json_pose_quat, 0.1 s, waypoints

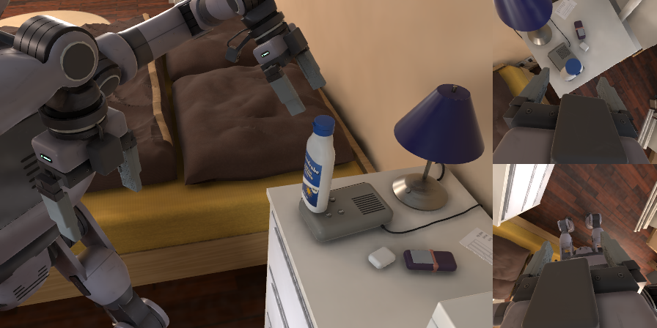R 341 12 332, 0 0 -100, 0 -100 0, 94. L 419 436 308, 60 5 -80, 9 -100 0, 94. Camera 719 -228 734, -42 65 -64, 84 55 0
{"right": {"position": [0.341, 0.012, 0.332], "rotation": [0.001, -1.000, 0.000, 0.000], "gripper": 0.094}, "left": {"position": [0.419, 0.436, 0.308], "rotation": [0.015, -0.947, -0.041, -0.318], "gripper": 0.094}}

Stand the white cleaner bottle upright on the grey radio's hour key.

{"left": {"position": [0.403, 0.435, 0.330], "rotation": [0.015, -0.948, -0.041, -0.315]}}
